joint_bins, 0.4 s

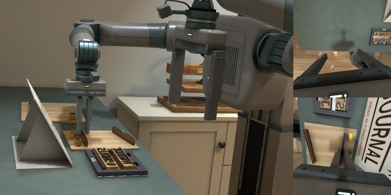R joints 87 37 -95 112 -95 85 -4, 550 -156 42, -1 0 -100, 98 -19 -1, 16. L joints 110 66 -91 107 -77 104 -138, 528 423 261, 0 0 -100, 0 -100 0, 128. Torso joints 683. Base. Camera 1073 1214 467, -47 -86 -20, -88 46 9

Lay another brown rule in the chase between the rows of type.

128 129 127 129 127 126 128 0 128 128 128 128 128 128 128 255 128 128 128 128
